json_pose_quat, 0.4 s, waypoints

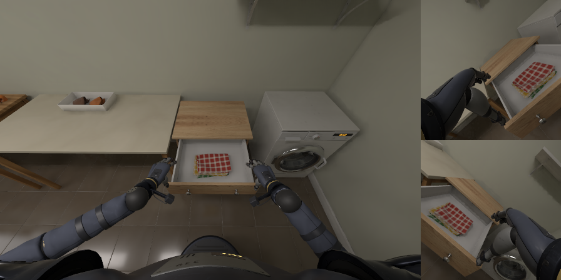R 422 -199 1004, 34 8 -94, 91 20 35, 96, tips 15 -12 123, 21 106 124, 4 107 126, -12 107 122, -28 104 102. L 434 191 1004, 36 -8 -93, -90 21 -37, 96, tips 15 12 123, 21 -105 124, 4 -106 126, -13 -107 122, -28 -101 104. Base. Head 0 50. Camera 122 0 1623, 65 0 -76, 0 -100 0
{"right": {"position": [0.422, -0.199, 1.004], "rotation": [0.111, 0.616, 0.767, 0.139], "gripper": 0.096, "thumb": [0.015, -0.012, 0.123], "index": [0.021, 0.106, 0.124], "middle": [0.004, 0.107, 0.126], "ring": [-0.012, 0.107, 0.122], "little": [-0.028, 0.104, 0.102]}, "left": {"position": [0.434, 0.191, 1.004], "rotation": [0.121, -0.612, 0.768, -0.146], "gripper": 0.096, "thumb": [0.015, 0.012, 0.123], "index": [0.021, -0.105, 0.124], "middle": [0.004, -0.106, 0.126], "ring": [-0.013, -0.107, 0.122], "little": [-0.028, -0.101, 0.104]}, "base": [0.000, 0.000, 0.000], "head": [0.001, 0.873]}

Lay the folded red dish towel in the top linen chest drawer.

{"right": {"position": [0.425, -0.199, 1.003], "rotation": [0.109, 0.614, 0.769, 0.139], "little": [-0.029, 0.105, 0.102]}, "left": {"position": [0.437, 0.191, 1.003], "rotation": [0.119, -0.612, 0.768, -0.145], "thumb": [0.016, 0.012, 0.123], "middle": [0.004, -0.107, 0.126], "little": [-0.028, -0.104, 0.102]}, "base": [-0.014, 0.000, 0.000], "head": [0.016, 0.866]}
